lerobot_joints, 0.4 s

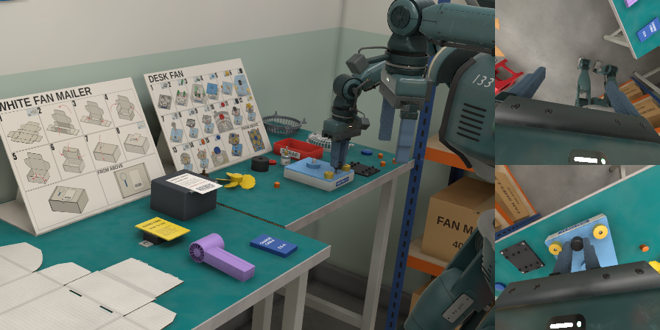R joints 46 103 -73 121 -95 63 69, 273 -463 68, 0 0 -100, 75 66 0, 21. L joints -18 125 43 122 -51 89 -130, 329 256 345, 0 0 -100, 0 -100 0, 110. Torso joints 398. Base. Camera 639 1371 679, -6 -94 -33, -100 4 8
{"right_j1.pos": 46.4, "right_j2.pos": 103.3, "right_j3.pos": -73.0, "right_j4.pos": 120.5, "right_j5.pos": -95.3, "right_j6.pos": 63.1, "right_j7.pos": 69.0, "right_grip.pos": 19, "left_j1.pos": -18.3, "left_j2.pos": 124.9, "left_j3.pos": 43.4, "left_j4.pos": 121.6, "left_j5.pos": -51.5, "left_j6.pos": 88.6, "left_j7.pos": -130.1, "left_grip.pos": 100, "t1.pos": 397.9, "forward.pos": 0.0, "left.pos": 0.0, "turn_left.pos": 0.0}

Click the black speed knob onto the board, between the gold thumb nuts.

{"right_j1.pos": 46.0, "right_j2.pos": 102.2, "right_j3.pos": -73.1, "right_j4.pos": 119.2, "right_j5.pos": -96.0, "right_j6.pos": 63.1, "right_j7.pos": 68.9, "right_grip.pos": 0, "left_j1.pos": -18.4, "left_j2.pos": 124.9, "left_j3.pos": 43.4, "left_j4.pos": 121.6, "left_j5.pos": -51.5, "left_j6.pos": 88.6, "left_j7.pos": -130.1, "left_grip.pos": 100, "t1.pos": 397.9, "forward.pos": -0.1, "left.pos": 0.0, "turn_left.pos": 0.0}
